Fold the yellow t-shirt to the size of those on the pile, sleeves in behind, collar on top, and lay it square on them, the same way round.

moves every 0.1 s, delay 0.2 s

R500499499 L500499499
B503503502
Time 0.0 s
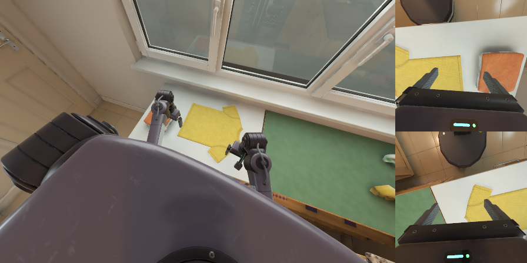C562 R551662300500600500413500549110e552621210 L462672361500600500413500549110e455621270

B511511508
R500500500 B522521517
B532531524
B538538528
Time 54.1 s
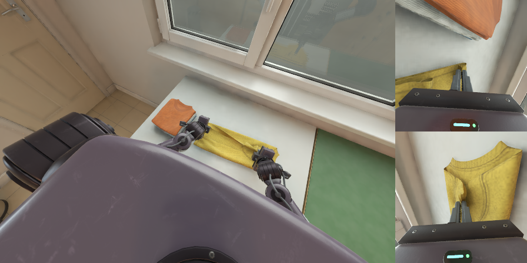C562 R580662310528574561469567432003e592606192 L512664353527575561531434568003e420613275

hold
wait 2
R499499500500500500516 L499499499499500501517
R499499499498500501500
R499498498497500502500 L499499498498500501500
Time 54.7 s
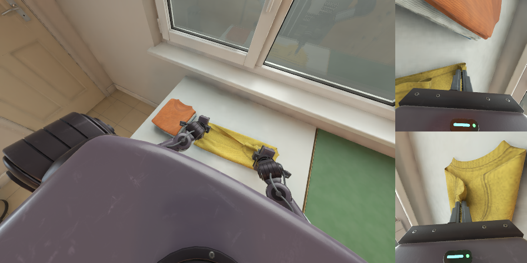C562 R581662311528574561469567432003e592606193 L513664353528574561530433568003e421613275

R498498498496500502500 L498499497497500501500
R498499497495500502500 L498498497497500501500
R498499496494499503500 L498498496496500502500
R497500495491499505500 L498498495493500503500
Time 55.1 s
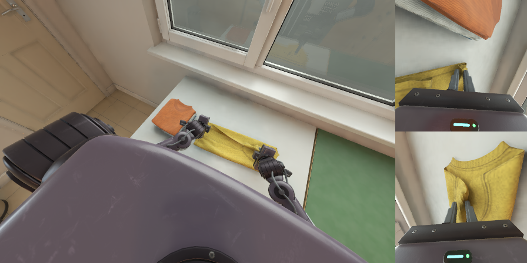C562 R580661310527577558468564430019e591607192 L512664353527576559531435569010e421614274

R497500493487500506500 L497499494490500504500
R497500491485501506500 L496500493489500505500
R495501489485500506500 L496499492489500505500
R494501487485500507500 L496499491489500505500
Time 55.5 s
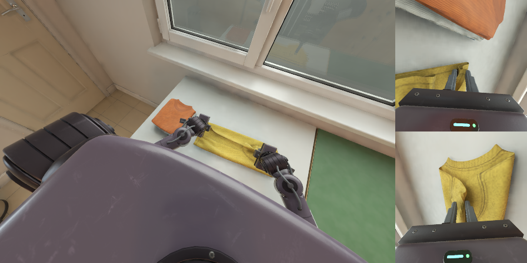C562 R579661308520586546465551421019e580613194 L511663351523583550534445576020e424615272

R493501486485500507500 L495499490489500505500
R493501485485500506500 L495499489490500505500
R493500486487500506500 L496498490491500505500
R494499489490500505500 L497499492492500504500
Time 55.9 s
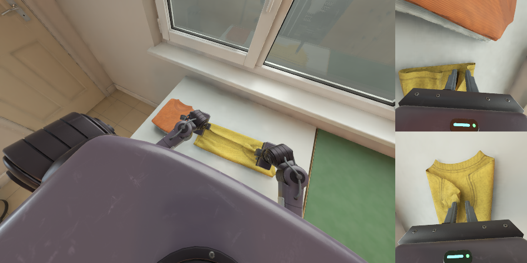C562 R577662303511596525460527413019e555621203 L510663347516592535538461584020e435619266

R496499493493500503500 L498499494495500502500
R498499496 L499499497498500501500
R499499498499500500500
L500499499
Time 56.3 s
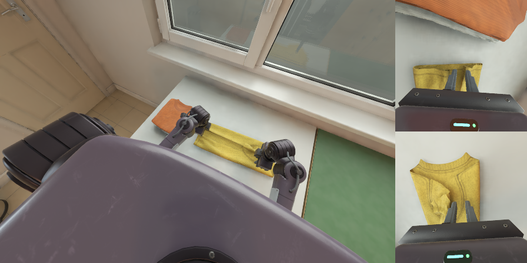C562 R575662298504599509459510409019e544621211 L508663344511596524540473588020e442620264

hold
R500499499500500500488
R500497499 L499499498499500500500
R500494499499500500500 L498499497498500501500
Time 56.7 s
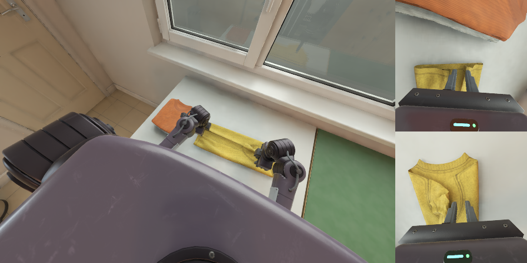C562 R575662298503600508459509409019e544621212 L508663344511597524540474588020e442620264

R500491499498500501500 L498499495497500501500
R500489500498500501500 L498498494497500501500
R502490503498500501500 L498498493496500502500
R504492507497500501500 L498497494495500502500
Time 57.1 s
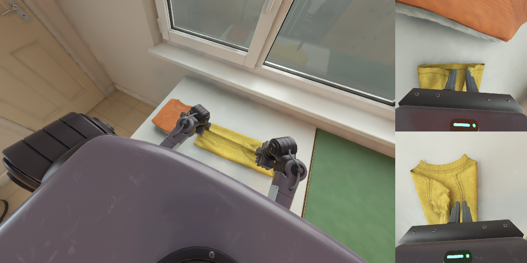C562 R575659298502600506459507409005e542621214 L508663342510597520540478589020e444620263

R507494515497500501500 L498496496495500502500
R510495522497500501500 L499495497495500503500
R510497523 L499494497496500503500
R510499521499500500500 L499492497496500502500
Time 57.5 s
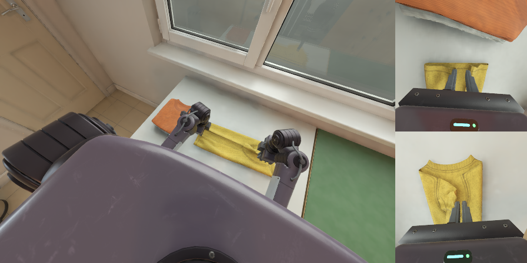C562 R577656302501600503459503409005e542620221 L507662340507599514541484590020e448621262

R510500519 L499491496495500502500
R509501519500500500500 L499489496495500502500
R508503518 L499489497495500502500
R508504516 L499489498496500502500
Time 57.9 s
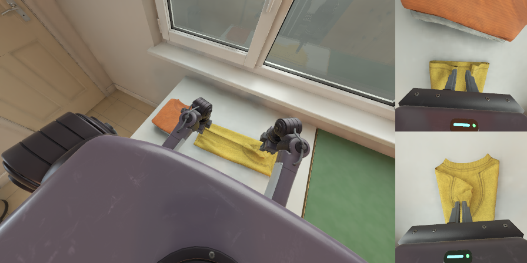C562 R581656312501600500459500409005e548619231 L506659339503600507541492591020e452621264

R506503512 L500491499497500502500
R504502508 L500494498
L499497498499500500500
R500500500 L499498499
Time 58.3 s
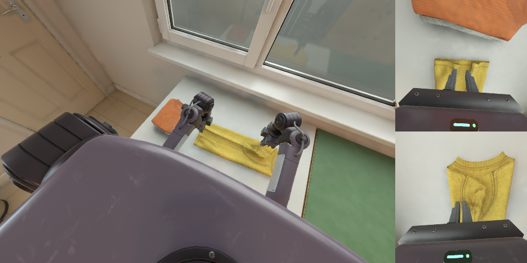C562 R584658319500600500459500409005e553617237 L506654338500600500542499591020e455621266

hold
hold
R500501500
R500503500
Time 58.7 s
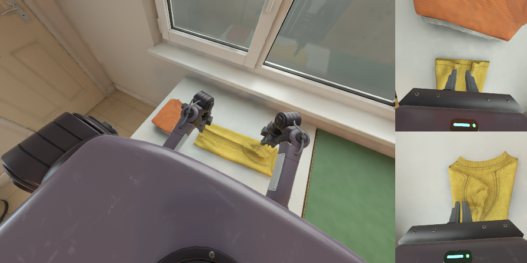C562 R585658320500600500459500409005e554617238 L506654338500600500542500591020e456621266

R500505501
R500507501
R499508501
R499508500
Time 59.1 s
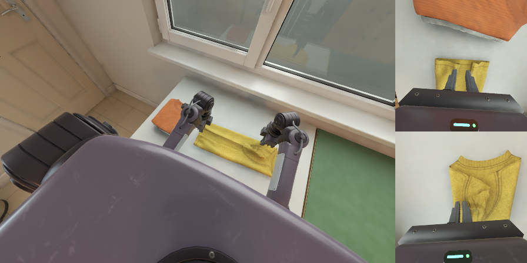C562 R585660321500600500459500409005e555617238 L506654338500600500542500591020e456621266

R499507498
R499505496500500501500
R497503492
R495501489
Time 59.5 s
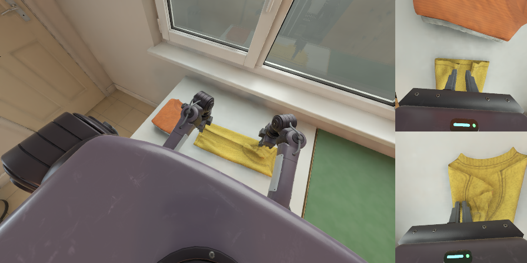C562 R585664321500600500459500409005e556617237 L506654338500600500542500591020e456621266

R494499487
R494498486
R494498486
R493498487
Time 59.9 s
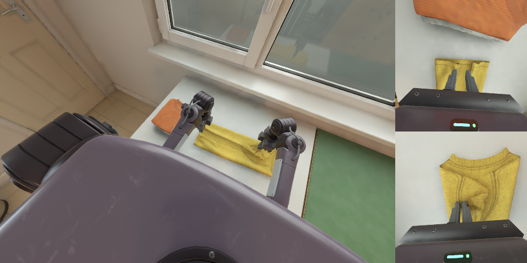C562 R583664316500600500459500409005e554618234 L506654338500600500542500591020e456621266

R493499487
R494499486
R494499486
R494499487
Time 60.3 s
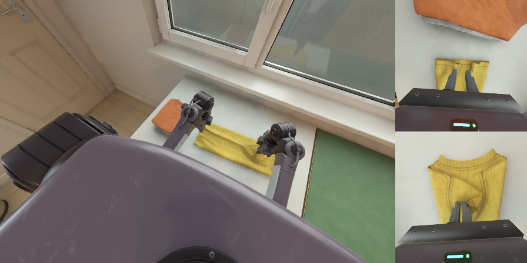C562 R580664310500600500459500409005e550619229 L506654339500600500542500591020e456621266

R494499487
R494500487
R495500488
R495500489
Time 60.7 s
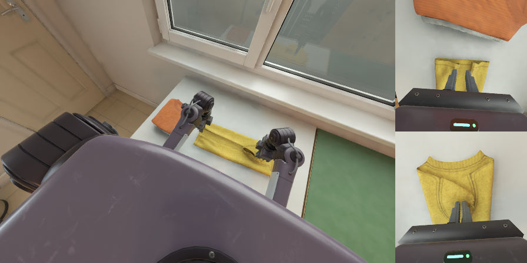C562 R578664305500600500459500409005e547620224 L506654339500600500542500591020e456621266

R496500490
R496500492
R497500493
R498500495
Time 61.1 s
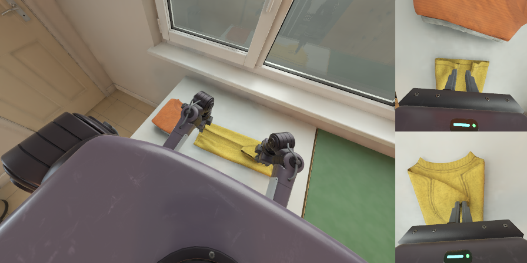C562 R576664301500600500459500409005e544621220 L506654339500600500542500591020e456621266

hold
hold
R500499499
hold
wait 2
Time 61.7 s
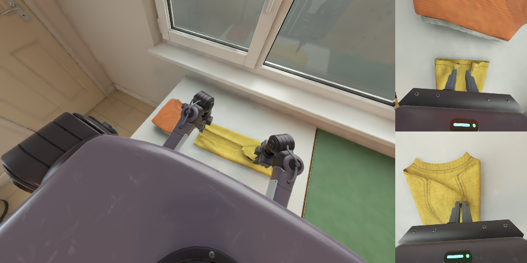C562 R575664299500600500459500409005e543621218 L506654339500600500542500591020e456621266

R498500497
R497500494
R496499491
R495499489500501499500
R495499488
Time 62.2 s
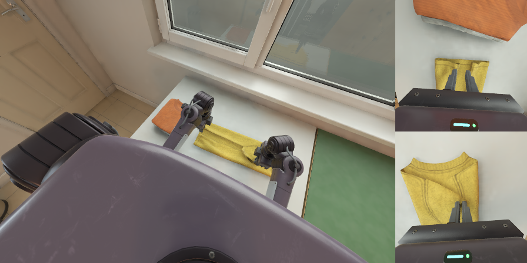C562 R574664297500600500459500409005e543621217 L506654339500600500542500591020e456621266

R495499488
R495495489
R496490490e494500493
R497486493
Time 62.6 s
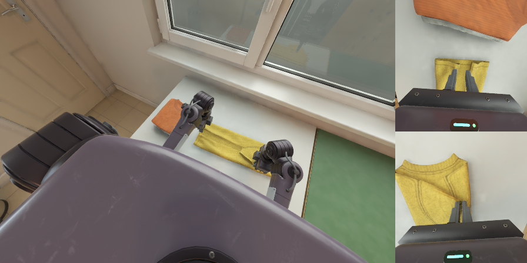C562 R572664293500600500458500409005e541621212 L506654339500600500542500591020e456621266

R499484496
R500482499e497499504
R501480499e500500504
R501479499e500500505
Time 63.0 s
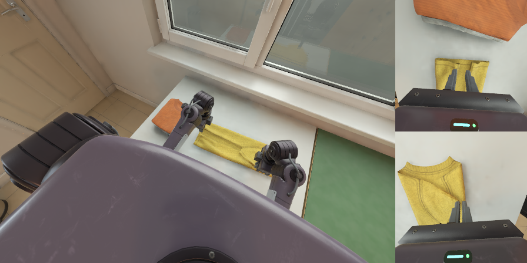C562 R571657290500600500458500409005e538620211 L506653339500600500542500591020e457621267

R501480500e501500506
R501484500e503501505
R501488499e504501503
Re503500502
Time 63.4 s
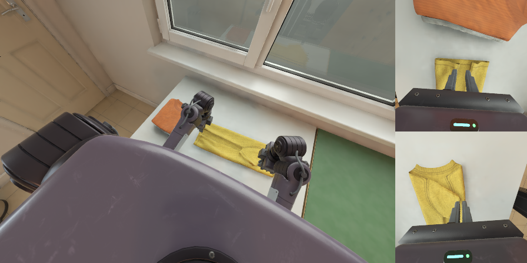C562 R572648290500600500458500409005e538620212 L506654339500600500542500591020e457621266

R500498499
hold
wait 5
R500498499 L500497499
R500492499e501492501 L500491499e498492503
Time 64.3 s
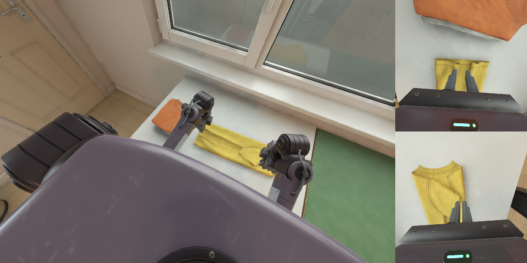C562 R572646290500600500458500409005e538620213 L506654339500600500542500591020e456621266

R500483499e501483500 L500483499e498483503
R500477499e501479501 L499477499e500479502
R500474499e500479503 L500474499e502479502
R500475499e500479503 L500476499e502479502
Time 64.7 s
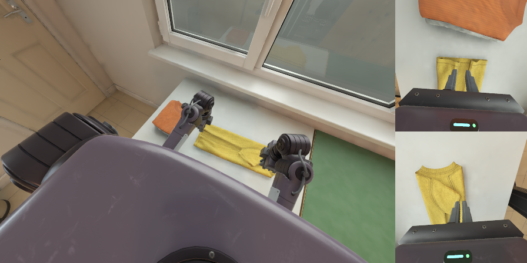C562 R572646290500600500458500409005e538621213 L506653339500600500541500591020e456622267

R500478499e500479502 L500478499e501479502
R499480499e500480501 L499480499e501480501
R499482499e501480500 L499481499e501480501
R500487499e502482498 L500487499e500481500
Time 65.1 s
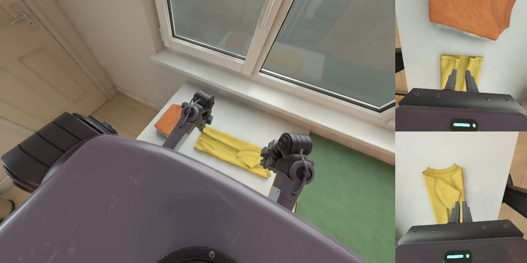C562 R572645290500600500458500409005e538621213 L506652339500600500542500591020e456622267

hold
hold
hold
hold
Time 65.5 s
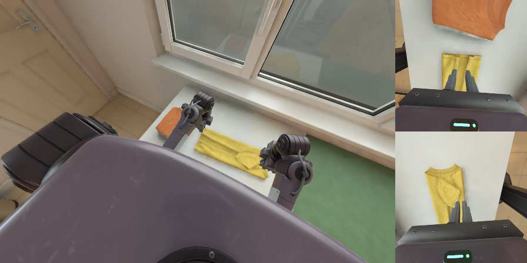C562 R572647290500600500458500409005e539620213 L506654339500600500541500591020e456621267

hold
R501504501500500500540 L500503498500500500540
R503510503500500500540 L502508498500500500540
R507517505500500500540 L503513498500500500540
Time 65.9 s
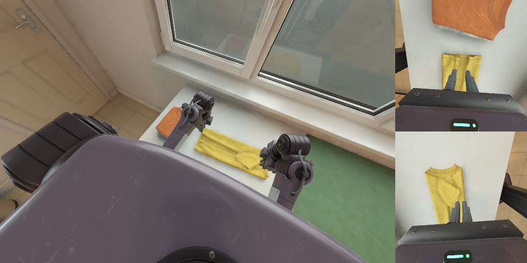C562 R572647290500600500458500409005e539620213 L506654339500600500541500591020e456621267

R509522507501500500540 L504517497500500500540
R510525508501500500540 L505520497500500500540
R510526509500500500540 L505520497501500500532
R510526509500500500540 L504520497
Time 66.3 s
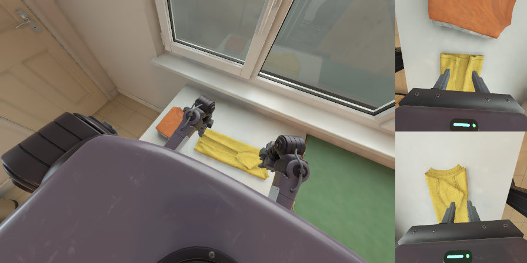C562 R576655293500600500458500409034e541621213 L508661338500600499542500591060e455621266

R510526509501500500540 L504521497
R509526508 L504521497
R510526508 L504520497
R510525508 L504520496500500500500
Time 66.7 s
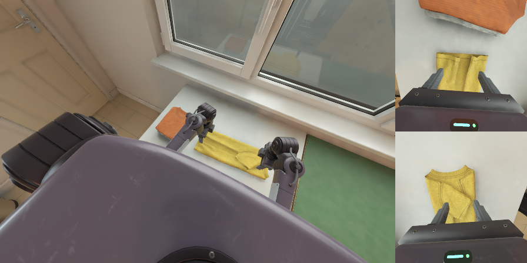C562 R580667298500600500458500409066e546621215 L510670337500600500542500591085e453621266

R509523508 L504519497
R506518506 L504514498
R505512504 L502509498
R502506501 L500504499
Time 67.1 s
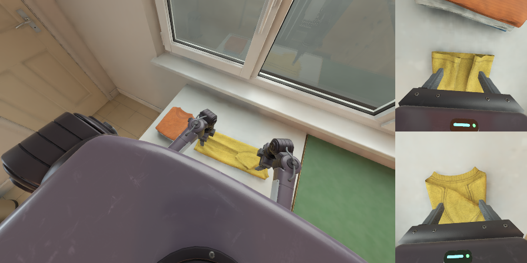C562 R584678302500600500458500409085e552621217 L512679336500600500541500591085e453621267

hold
L500499499
hold
hold
